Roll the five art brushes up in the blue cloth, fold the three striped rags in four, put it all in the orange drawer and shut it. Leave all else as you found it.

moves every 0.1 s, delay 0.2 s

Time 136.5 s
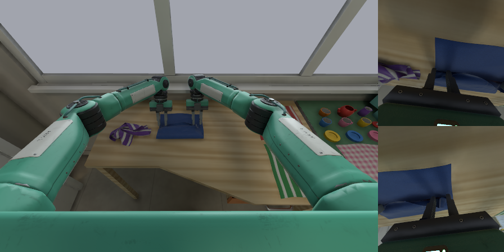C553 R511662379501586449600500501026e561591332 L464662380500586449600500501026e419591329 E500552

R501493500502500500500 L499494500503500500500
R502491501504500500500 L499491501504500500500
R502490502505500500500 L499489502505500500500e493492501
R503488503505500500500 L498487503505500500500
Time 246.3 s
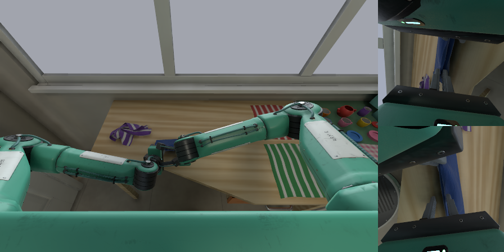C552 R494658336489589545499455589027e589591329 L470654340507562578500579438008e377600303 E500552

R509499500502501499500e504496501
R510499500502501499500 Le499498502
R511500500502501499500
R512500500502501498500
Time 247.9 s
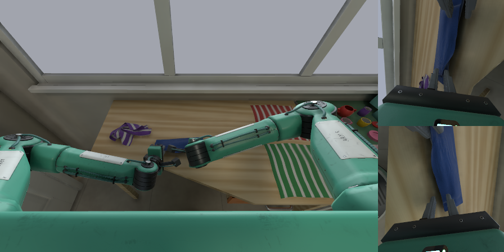C552 R506658336494587550499450587027e598589327 L471654339507562578500578437014e377600303 E500552

R516499500 L501503494495500500506
R516499500 L500503494494500500500
R515499499 L499503494492499501503
R514498499499500500500 L499504493490499501500
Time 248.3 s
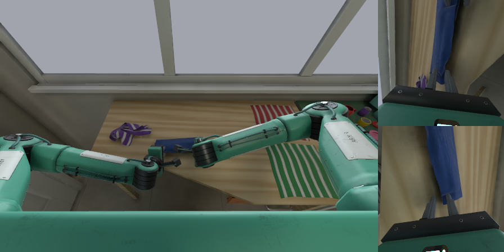C552 R512658337494587550499450587027e605588324 L471656337507567574501574433020e376600303 E500552

R514496500498501500500 L499504493489499501504
R514492501496501500500e514487497 L497503495489499502500
R513489501494500500500 L497502496491499502500
R513486501492499501500 L496501498494499501500e498493503
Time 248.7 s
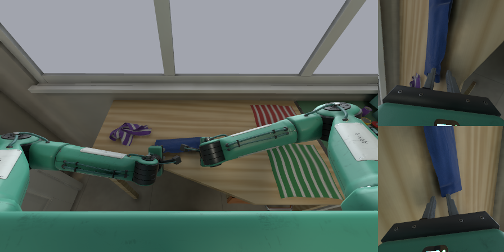C552 R519656337495588547500453588027e611584322 L470658335505578562500562422027e376598304 E500552

R514485501491500501500 L495501498e496494500
R514484502490500501500 L493501499498500500500e493494497
R512483502490500501500 L491500499e491494495
R511484502490500501500 L489500499499500500500
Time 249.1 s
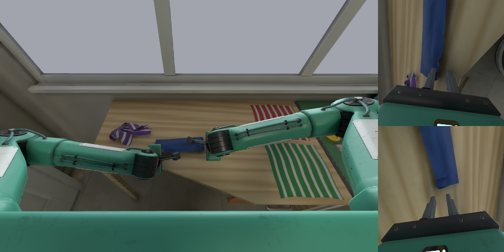C552 R524651338493593536499464593027e618577320 L468659334504582557501557418027e375595304 E500552

R510484502491500501500 L488500499499500500500
R509486502492500501500 L488500499
R508488501493500501500 L487500499499500500500
R505491500494500500500 L488500499
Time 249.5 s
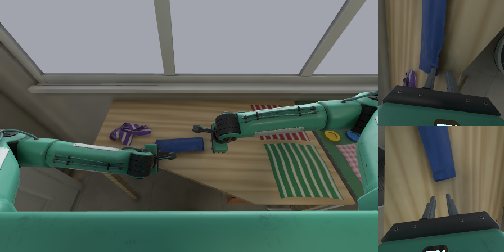C552 R529644339492597523499476597027e623571318 L463659334504583556501556417027e370593301 E500552

R503494500496500500500 L488500499499500500500
R501497500 L489500499498500500500
L490499499497500500500
L491496500496500500500
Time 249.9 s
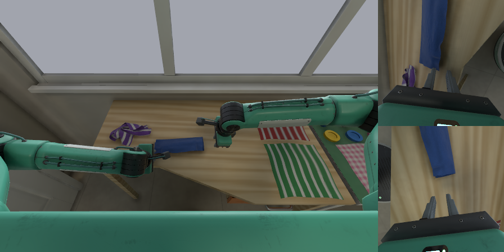C552 R530642339492598517499482598027e625569317 L458659334504584555501555416027e366590298 E500552

L492493500494500500500
L492488501490500499500
L492483502488500499500
L492480503486500499500
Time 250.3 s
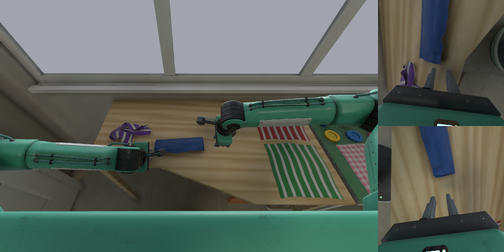C552 R530642340492598517499482598027e624569317 L455658334505588548501548412027e363586296 E500552

L494479502485501499500
L494479502486501499500e496478503
L495481502488500499500e498480504
L497485501491500499500e499487503
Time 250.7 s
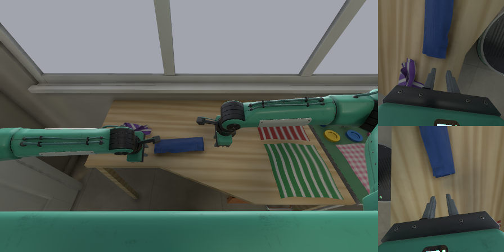C552 R530642340492598517499482598027e624569317 L451649335507596527501527404027e360576296 E500552

L498490501494500499500
L499495500497500499500
hold
hold
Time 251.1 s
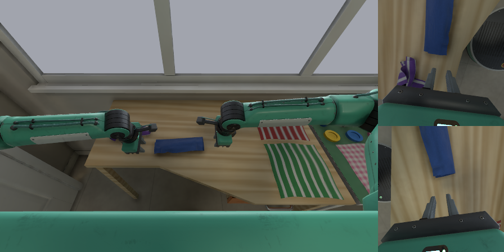C552 R530642339492598517499482598027e624569317 L450644336508598518501518402027e360572297 E500552

hold
hold
hold
L500500499
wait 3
B499503500
B496512500
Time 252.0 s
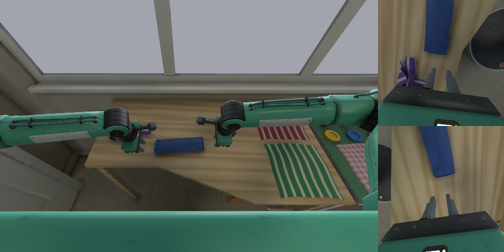C552 R530642340492598517499482598027e625569317 L450644336509598518501518402027e360572297 E500552

B491526500
L497499498500500500500 B487539500
L496500498 B484550501
B482557501
